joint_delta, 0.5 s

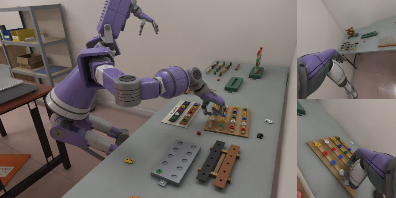R joints 126 75 -94 105 60 -62 53, 571 -376 35, 0 0 -100, 97 -25 0, 6, tips 17 32 107, 18 62 108, 7 44 74, -10 40 66. L joints 52 101 31 118 103 -94 33, 391 349 309, 0 0 -100, -100 0 0, 96, tips 15 12 123, 21 -106 124, 4 -106 125, -13 -107 122. Torso joints 264. Camera 202 -1178 541, 9 90 -43, 99 -13 -6

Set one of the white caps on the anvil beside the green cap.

R505494468500483522522499t500500500i500500500m500500500r500500500 L501502501498502500499500 T499
